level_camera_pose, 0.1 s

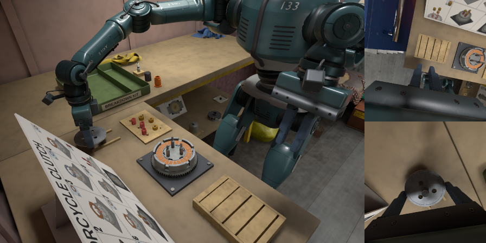R -301 468 588, -2 100 1, -34 -2 94, 98. L 201 296 343, -19 97 -17, -67 0 74, 18. Base. Camera 515, -1 58 81, 100 1 0
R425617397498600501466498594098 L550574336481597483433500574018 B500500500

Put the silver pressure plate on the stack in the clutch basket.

R426605397498600501465498594088
